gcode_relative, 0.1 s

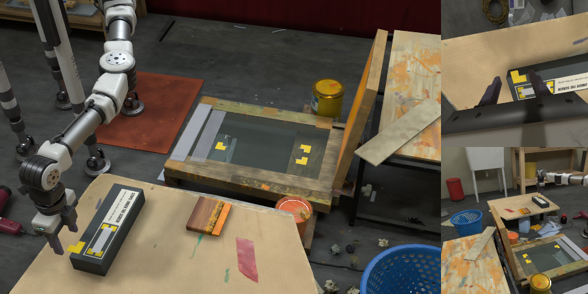R 351 -693 337, 0 0 -100, 5 100 0, 58. Base. Camera 958 -1358 1359, -22 70 -68, 97 25 -5

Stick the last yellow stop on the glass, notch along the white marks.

G4 P0
